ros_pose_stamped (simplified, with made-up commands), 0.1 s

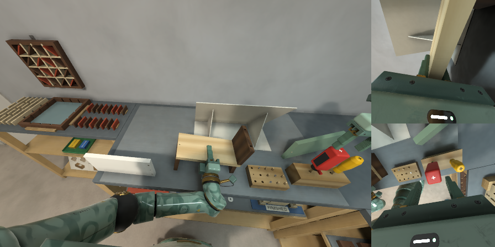R 419 -499 268, 0 1 -100, -2 -100 -1, 60. L 475 -70 108, 100 3 1, 0 15 -99, 18. Base. Head 5 46. Camera 130 6 626, 70 6 -72, 8 -100 0
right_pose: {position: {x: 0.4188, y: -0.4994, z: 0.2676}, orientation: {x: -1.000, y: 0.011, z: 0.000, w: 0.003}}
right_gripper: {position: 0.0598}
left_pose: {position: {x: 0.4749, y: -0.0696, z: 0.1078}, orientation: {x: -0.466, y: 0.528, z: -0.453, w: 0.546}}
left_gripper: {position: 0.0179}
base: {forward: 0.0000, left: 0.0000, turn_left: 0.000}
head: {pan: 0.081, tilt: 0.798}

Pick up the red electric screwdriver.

right_pose: {position: {x: 0.4192, y: -0.4997, z: 0.2620}, orientation: {x: -1.000, y: 0.011, z: -0.001, w: 0.003}}
left_pose: {position: {x: 0.4742, y: -0.0689, z: 0.1093}, orientation: {x: -0.460, y: 0.531, z: -0.450, w: 0.552}}
left_gripper: {position: 0.0000}
base: {forward: 0.0001, left: 0.0001, turn_left: 0.001}
